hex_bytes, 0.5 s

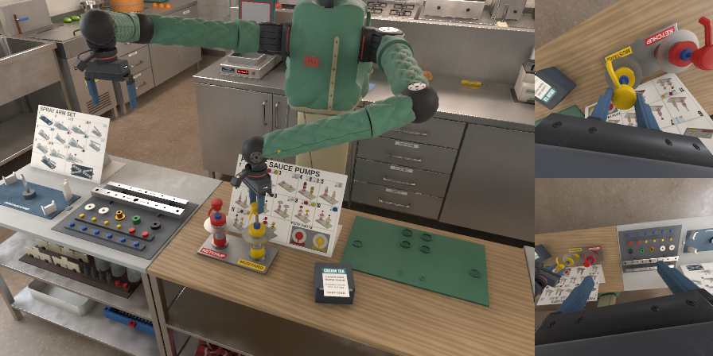R -438 460 1094, 0 100 0, -97 0 24, 110. L -33 808 1060, 0 100 0, -52 0 85, 38. Base. Camera 1044, 0 55 84, 100 0 0

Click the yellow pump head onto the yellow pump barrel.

7FE8007FF8008008000008058089897FD7FB81E86A800800800
